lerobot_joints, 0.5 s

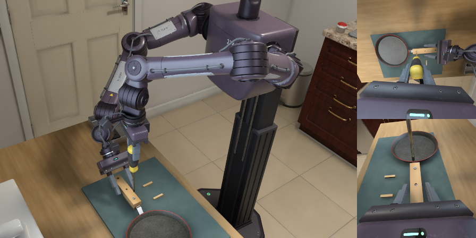R joints 75 9 -115 54 -22 35 -124, 564 91 56, -8 73 -68, 99 10 0, 46. L joints 120 22 -126 83 -69 30 -36, 559 151 270, 0 0 -100, -7 -100 0, 30. Torso joints 828. Base. Camera 925 927 1042, -45 -67 -60, -86 51 7
{"right_j1.pos": 75.2, "right_j2.pos": 9.4, "right_j3.pos": -114.7, "right_j4.pos": 53.6, "right_j5.pos": -22.3, "right_j6.pos": 35.3, "right_j7.pos": -124.2, "right_grip.pos": 41, "left_j1.pos": 120.2, "left_j2.pos": 22.0, "left_j3.pos": -125.9, "left_j4.pos": 83.4, "left_j5.pos": -69.5, "left_j6.pos": 30.0, "left_j7.pos": -35.7, "left_grip.pos": 27, "t1.pos": 828.1, "forward.pos": 0.0, "left.pos": 0.0, "turn_left.pos": 0.0}

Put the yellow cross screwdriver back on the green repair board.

{"right_j1.pos": 76.9, "right_j2.pos": 12.0, "right_j3.pos": -114.4, "right_j4.pos": 57.3, "right_j5.pos": -23.0, "right_j6.pos": 34.7, "right_j7.pos": -124.0, "right_grip.pos": 41, "left_j1.pos": 120.5, "left_j2.pos": 24.3, "left_j3.pos": -125.4, "left_j4.pos": 85.0, "left_j5.pos": -68.9, "left_j6.pos": 29.9, "left_j7.pos": -35.5, "left_grip.pos": 0, "t1.pos": 828.1, "forward.pos": -0.1, "left.pos": 0.0, "turn_left.pos": 0.0}
